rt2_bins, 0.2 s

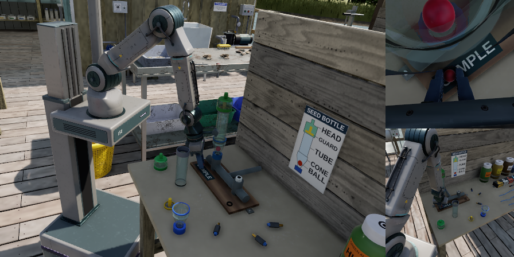R 518 0 27, 28 5 -96, 20 -98 0, 19. Camera 760 -965 701, -26 85 -46, 94 33 8

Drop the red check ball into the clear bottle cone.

0 128 127 141 128 129 132 216
